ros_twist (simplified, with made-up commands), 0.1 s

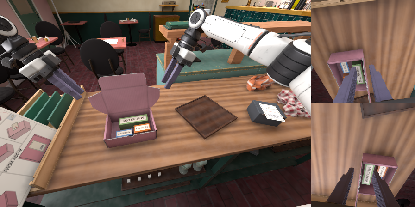R 601 -163 216, -1 42 -91, -100 0 1, 44. L 601 216 215, -1 -42 -91, 100 1 -1, 30. Base. Head -12 42. Camera 152 -17 511, 73 -16 -67, -21 -98 0

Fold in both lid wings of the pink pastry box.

right_twist: {linear: {x: 0.023, y: 0.056, z: -0.121}, angular: {x: 0.03, y: 0.10, z: 0.01}}
right_gripper: {position: 0.026}
left_twist: {linear: {x: 0.013, y: -0.055, z: -0.122}, angular: {x: 0.02, y: 0.09, z: 0.00}}
left_gripper: {position: 0.026}
cmd_vel: {linear: {x: 0.000, y: 0.000}, angular: {z: 0.00}}
head: {pan: 0.00, tilt: 0.00}
